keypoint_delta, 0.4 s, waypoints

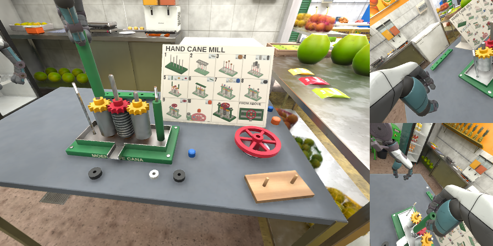R -221 50 384, 1 100 -1, -45 2 89, 14, tips 22 42 152, 34 76 154, 9 76 154. L -534 184 467, 0 100 0, -38 0 -92, 31, tips 22 -32 153, 34 -83 154, 9 -83 154. Base. Head 7 36. Camera 397, 0 59 81, 100 0 0

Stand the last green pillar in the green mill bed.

R420478548491500515504499491t500523491i498486495m499488494 L500499499502500505499500497t500500500i500500500m500500500 B500500500 E501500
